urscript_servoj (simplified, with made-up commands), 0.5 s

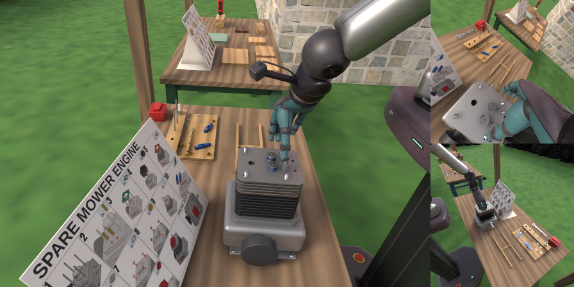R joints -63 37 -54 124 9 34 95, 409 37 255, 5 23 -97, 7 -97 -23, 90, tips 15 -6 124, 21 99 125, 4 99 126, -13 100 122, -27 97 106. Torso joints 785. Base. Camera 530 558 628, 3 -81 -59, -100 -6 3
servoj([-1.0958, 0.6447, -0.9430, 2.1577, 0.1553, 0.6006, 1.6533])
rq_move(16)
set_thumb([0.015, -0.006, 0.124])
set_index([0.021, 0.099, 0.125])
set_middle([0.004, 0.099, 0.126])
set_ring([-0.013, 0.100, 0.122])
set_little([-0.027, 0.097, 0.106])
set_torso([0.785])
set_base([0.000, 0.000, 0.0000])

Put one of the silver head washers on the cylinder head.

servoj([-1.1523, 0.5849, -1.0143, 2.1485, 0.1078, 0.6714, 1.6629])
rq_move(15)
set_middle([0.004, 0.100, 0.125])
set_little([-0.028, 0.099, 0.105])
